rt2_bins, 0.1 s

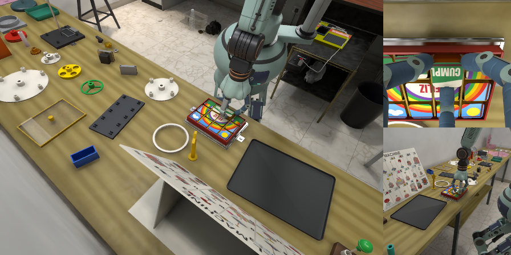R 299 -101 47, 0 0 -100, 90 44 0, 35, tips 0 -25 146, 22 13 146, -23 13 146. Base. Camera 850 -203 609, -63 -3 -78, -10 99 4

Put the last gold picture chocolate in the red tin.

0 128 128 128 128 128 128 216 128 126 128 131 130 129 125 130 129 128 128 128
